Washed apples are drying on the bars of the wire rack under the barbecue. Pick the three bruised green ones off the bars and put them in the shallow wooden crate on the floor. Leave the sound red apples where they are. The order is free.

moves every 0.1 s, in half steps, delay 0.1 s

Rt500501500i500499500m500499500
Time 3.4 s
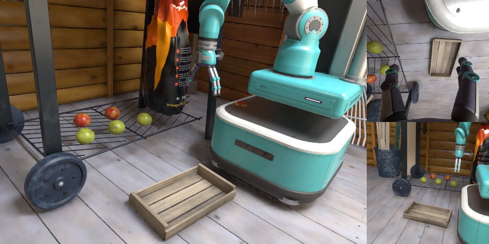C522 R521552467500600500575500433106t500437622i510562623m490562623e551437470

R487502500499516504500t500509500i500491500m500491500
R466508504498538509500t500512500i500488500m500488500
R444514507496564515500t500511500i500489500m500489500
R427518509493586519500t500504501i500499500m500499500
R420520512489598521500t500511502i500492502m500492502
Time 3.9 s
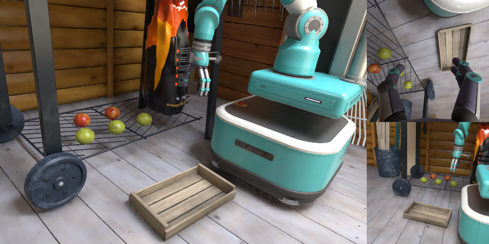C522 R511555469490600499541503409088t500449623i510551624m490551624e547440471

R419520513486600522500t500500499i500498499m500498499
R421520515480600523500t500500498i500498499m500498499
R423520514477600523500t500497499i500502499m500502499
R427522517474600520500t500513501i500491501m500491501
R428522518471598521500t500501500i500500499m500500499
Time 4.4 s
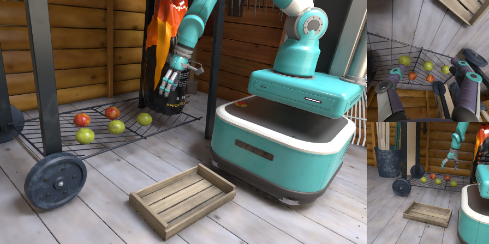C522 R490560473471596499455486412081t500452623i510548624m490548624e539449473

R433522519468596518500t500507500i500493500m500493500
R434522517465596519500t500494499i500504499m500504499
R438522515464594518500
R442520516461590518500t500495499
R445520516459586517500
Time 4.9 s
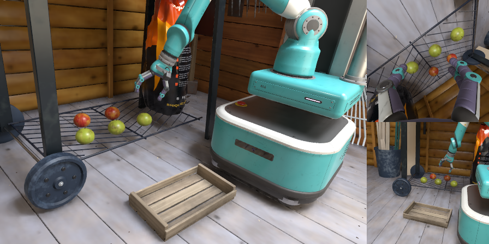C522 R474566478457590502411458482081t500452623i510547623m490547623e532459476

R445520516455586519500
R449522514451588518500
R452522513448590515500
R457524513446590514500
R463524512445590513500
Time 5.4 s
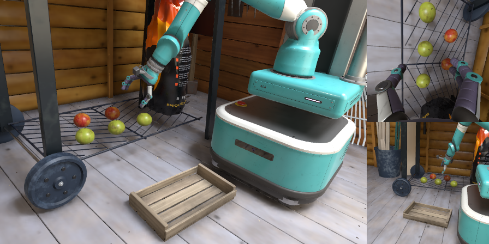C522 R460571482447585503437458565082t500451622i510548623m490548623e528469478

R469524511444586510500
R473522509445582508500
R480520507451574508500
R488516503461560505500
R493510502475540503500
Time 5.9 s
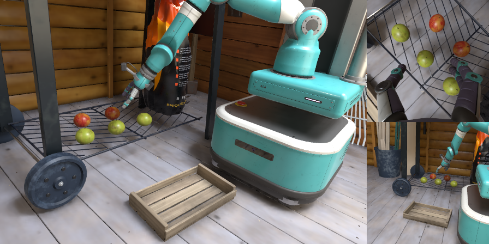C522 R454577484443582504499494600082t500451622i510548623m490548623e525477479

R497506500486518502500
hold
R500500500500500500500
hold
hold
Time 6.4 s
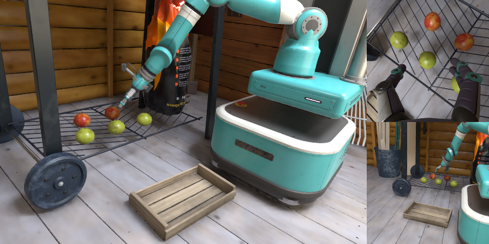C522 R454578484443582504507500600082t500451622i510548623m490548623e525478479

hold
R500502500
R500516500e500516500
R500532500e500532500
R500540500e500540500
R500534500e501536498
